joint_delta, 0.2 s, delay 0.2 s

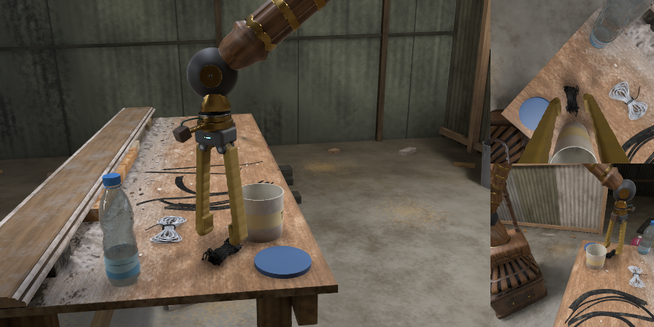R joints -40 38 89 0 53 124, 732 607 62, 0 0 -100, 99 12 0, 62. Camera 135 1207 462, 63 -72 -29, -76 -65 -3

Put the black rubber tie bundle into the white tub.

R501502504501493509500
